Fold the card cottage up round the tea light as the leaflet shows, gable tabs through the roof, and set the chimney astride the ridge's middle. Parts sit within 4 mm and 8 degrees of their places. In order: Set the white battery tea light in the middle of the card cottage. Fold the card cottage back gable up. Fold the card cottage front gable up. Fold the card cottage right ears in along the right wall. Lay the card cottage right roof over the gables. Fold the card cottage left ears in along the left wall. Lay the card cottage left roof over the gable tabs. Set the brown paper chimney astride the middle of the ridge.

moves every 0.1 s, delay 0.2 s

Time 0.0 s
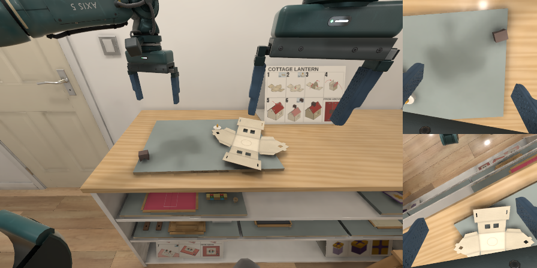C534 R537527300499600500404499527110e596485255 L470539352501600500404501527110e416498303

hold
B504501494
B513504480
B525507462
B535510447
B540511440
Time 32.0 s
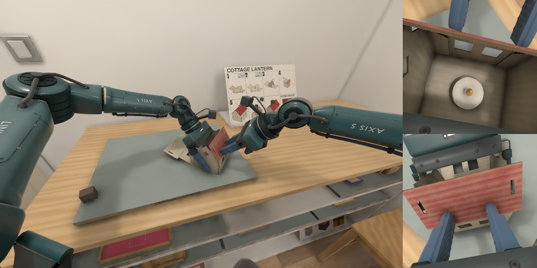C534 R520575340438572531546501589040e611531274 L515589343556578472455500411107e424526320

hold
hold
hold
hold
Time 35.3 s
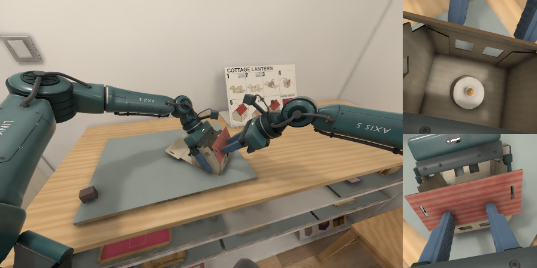C534 R521573339437571532545500589040e613531273 L517589342555578472454500411107e425525320

R499504501
R498503502
R498502502
R497501502
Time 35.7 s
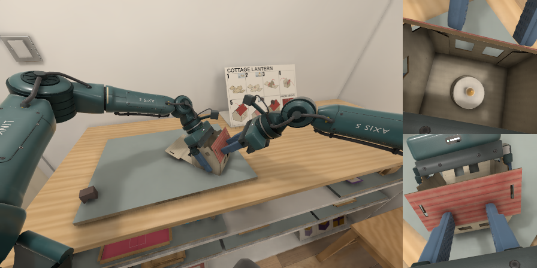C534 R521574339437571532545500589040e612531273 L517589342555578472454500411107e425525320

R496501503
R495501503
R495501503
hold
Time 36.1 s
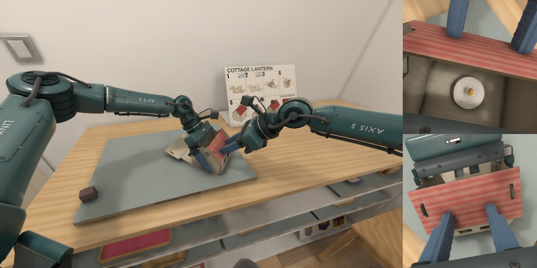C534 R520574340437571532545500589040e611531274 L517589342555578472454500411107e425525320

hold
L502505499
hold
L502504499
R498503501 L502503499
R499504501 L502501499500500501503
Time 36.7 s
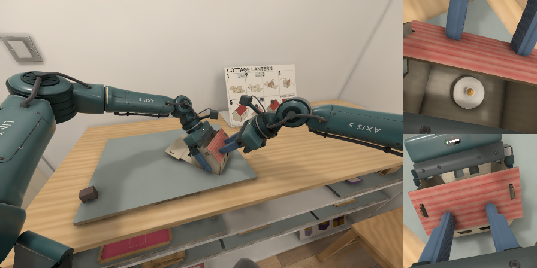C534 R520574340437571531545500589040e611531274 L516589343556578472455500411107e425525320

R500504501 L502498499
L500495500
L490495505500500499500
L478497511499500497500
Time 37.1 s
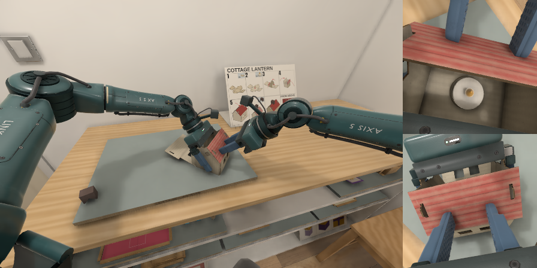C534 R520574340437571532545500589040e611532274 L517588342555578472455500411110e425525320

L471500515497500495500
L470502515497500494500
L471504514497500495500
L475504512498500496500
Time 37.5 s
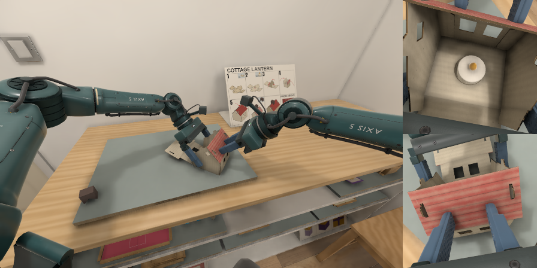C534 R520574340437570532545500589040e611532274 L508587347559575470455500411110e419527318

R500504500 L485502508
L495501504499500499500
L500500501
L501501500500500500474
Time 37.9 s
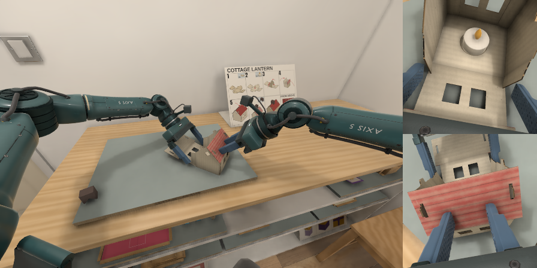C534 R520574340437570532545501589040e611532274 L499588351563571468455501411110e413532316

hold
L500500500
hold
hold
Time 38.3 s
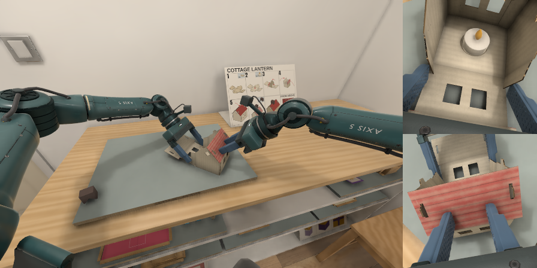C534 R520574340437570532545501589040e611532274 L499588351563571468455500411093e413532316

hold
L500500500500500500490
L503500499e503496501
L505500498500500500490
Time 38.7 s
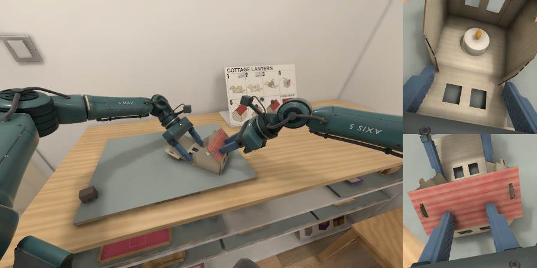C534 R520574340437570532545501589040e611532274 L499588351563571468455500411084e413532316

L504500498500500500494
L503501499
L506501498
L511501495
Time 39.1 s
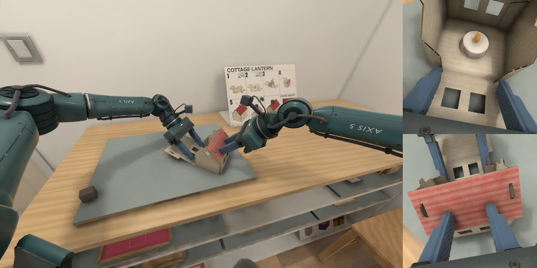C534 R520574340437570532545501589040e611532274 L500588350563571468455500411068e414531316

L512500494
L510500495
L507500497
hold
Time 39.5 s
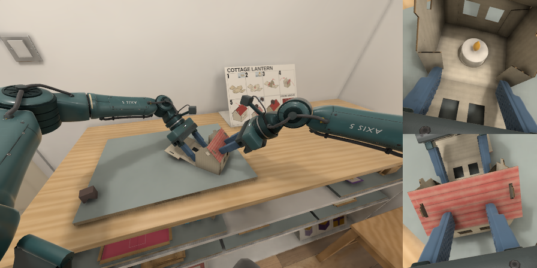C534 R520574340437571532545501589040e611532274 L504588349563571469455500411068e415531317

hold
hold
L503500499
L504500499
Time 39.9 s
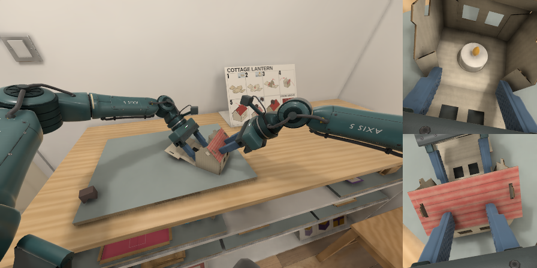C534 R520574340437570532545501589040e611532274 L505588348563571468455500411068e416531317

hold
L499500501
L487497507
L473493514500500500492
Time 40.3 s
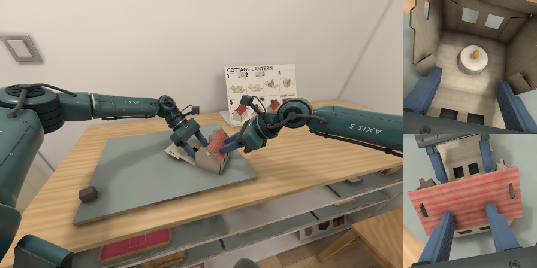C534 R520574340437570532545501589040e611532274 L506588348563571468455500411068e416531318

L461489520
L455487523499500500474e488499494
L451488525e491498495
L452491525e494501497
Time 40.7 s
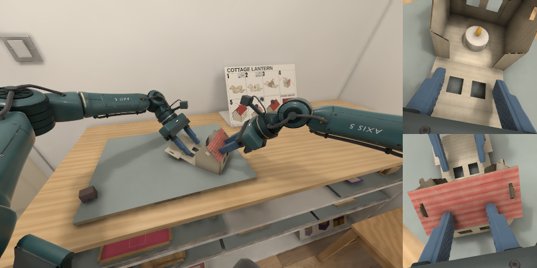C534 R520574340437570532545501589040e611532274 L494584354563571468455500411056e412531316

L457500522e497504499
L466510517
L481521509
L496526502
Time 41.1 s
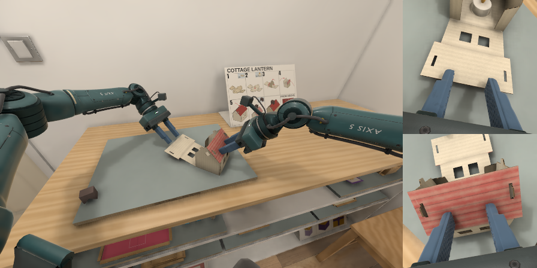C534 R520574340437570532545501589040e611532274 L475582364563570468455500411040e409532314

L510518495
L519505491
L521491490
L521482490
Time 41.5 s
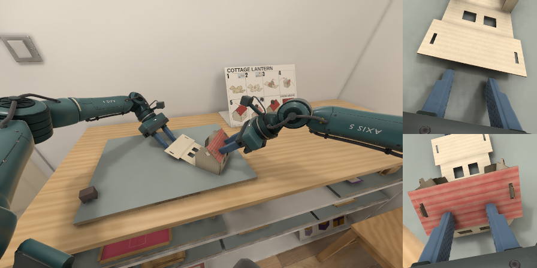C534 R520574340437570532545501589040e611532274 L475590364563570468455500411040e410536315

L523478489
L527480487
L531485485e506487501
L531488485
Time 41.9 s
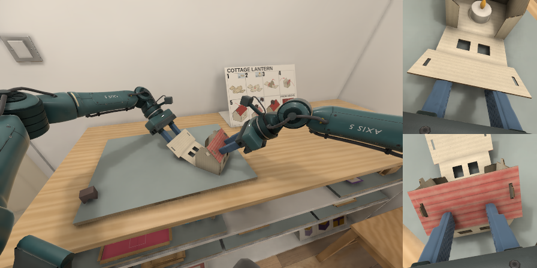C534 R520574340437571532545501589040e611532274 L484583359563571468455500411040e410532314

L529490486
L527492487
L522494490
L517494492
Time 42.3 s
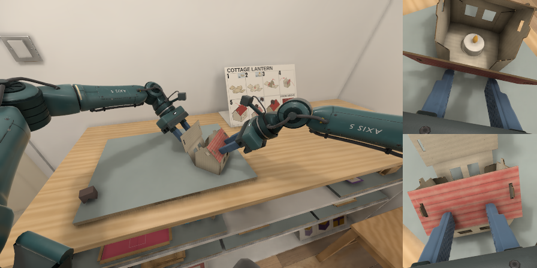C534 R520574340437570532545501589040e611532274 L497578353563571468455500411040e412528315

L513492494
L510490495
L508492496
L508495496
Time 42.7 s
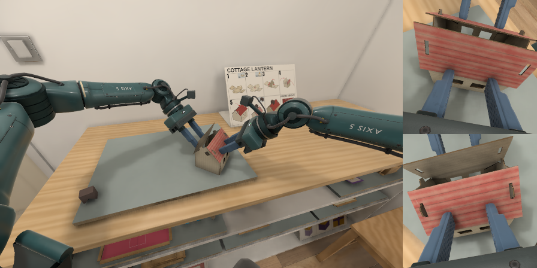C534 R520574340437571532545501589040e611532274 L503575349563571468455500411040e415526316

L508498497
L506500497
L505502497
L504502497
